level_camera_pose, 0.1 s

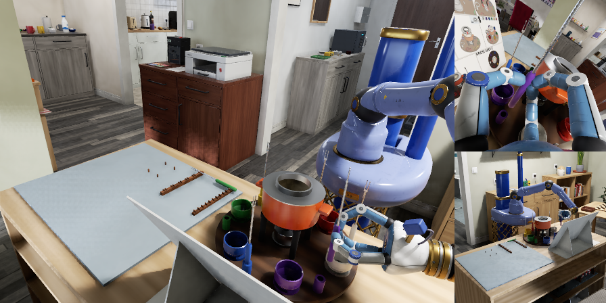R 218 360 425, -89 8 45, 45 3 89, 6, tips 0 -16 131, 8 6 130, -4 5 131. Base. Camera 531, 2 44 90, 100 -6 0
R555590356411508545545503589006t500500500i500500500m500500500 B500500500

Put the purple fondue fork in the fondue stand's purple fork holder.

R554594356411508544544503590000t500512492i487492489m514489487
